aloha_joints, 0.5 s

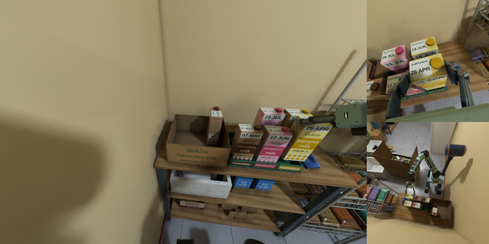R joints -50 -42 -74 109 -27 42 -19, 438 -331 258, 72 -5 -69, -6 -100 0, 88. Torso joints 180. Base. Head 4 35. Camera 8 140 553, 81 5 -58, 6 -100 0
[-0.871, -0.735, -1.288, 1.897, -0.472, 0.729, -0.327, 0.64, 0.180, 0.000, 0.000, 0.000, 0.063, 0.619]

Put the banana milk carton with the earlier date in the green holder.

[-0.873, -0.752, -1.292, 1.914, -0.489, 0.719, -0.325, 0.57, 0.180, 0.000, 0.000, 0.000, 0.063, 0.619]
